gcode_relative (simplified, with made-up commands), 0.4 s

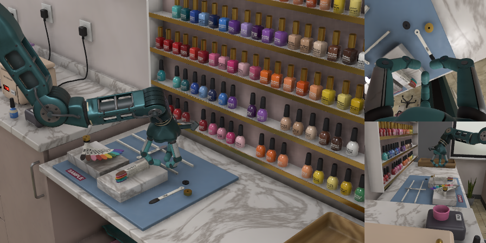R 413 -289 918, 0 0 -100, -96 -28 0, 21, tips 0 -19 136, 17 10 137, -16 9 137. Base. Camera -672 -1148 1709, 73 53 -43, 59 -81 -1

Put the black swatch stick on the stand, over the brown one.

G91 G1 X-0.6 Y-0.6 Z-41.8 A0.0 B0.0 C0.0 S21.1
